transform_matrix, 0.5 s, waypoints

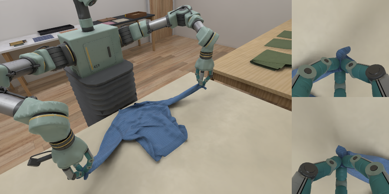R 528 -364 116, 0 0 -100, -66 75 0, 2, tips 0 -7 148, 9 6 148, -8 6 147. L 525 347 115, 0 0 -100, 65 76 0, 3, tips 0 9 147, 9 -5 147, -8 -5 147. Base. Camera 899 -369 601, -62 51 -59, 68 73 -8
right matrix: -0.751 -0.660 0.002 0.528 -0.660 0.751 0.002 -0.364 -0.003 0.001 -1.000 0.116; gripper: 0.002; thumb: 0.000 -0.007 0.148; index: 0.009 0.006 0.148; middle: -0.008 0.006 0.147
left matrix: -0.757 0.653 0.002 0.525 0.653 0.757 0.002 0.347 0.000 0.003 -1.000 0.115; gripper: 0.003; thumb: 0.000 0.009 0.147; index: 0.009 -0.005 0.147; middle: -0.008 -0.005 0.147
base: 0.000 0.000 0.000

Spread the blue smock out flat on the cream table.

right matrix: -0.865 -0.502 -0.007 0.489 -0.502 0.865 0.001 -0.395 0.005 0.004 -1.000 0.104; gripper: 0.028; thumb: 0.000 0.019 0.131; index: -0.020 -0.012 0.124; middle: 0.021 -0.012 0.124
left matrix: -0.862 0.506 -0.006 0.491 0.506 0.862 -0.001 0.376 0.005 -0.004 -1.000 0.105; gripper: 0.027; thumb: 0.000 -0.014 0.132; index: -0.023 0.013 0.123; middle: 0.021 0.013 0.123
